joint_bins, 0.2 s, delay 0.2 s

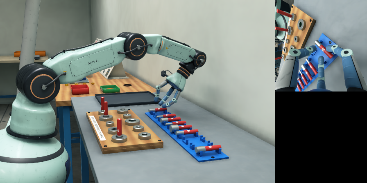R joints -18 58 40 9 111 19, 476 205 47, -64 -1 -77, 77 0 -64, 32, tips 0 -24 147, 21 12 147, -21 12 147. Torso joints 243. Base. Camera 7 -1081 380, 26 94 -20, 96 -27 0

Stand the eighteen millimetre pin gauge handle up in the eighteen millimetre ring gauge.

128 128 134 126 120 127 48 128 125 130 132 131 130 123 131 130 128 128 128 128
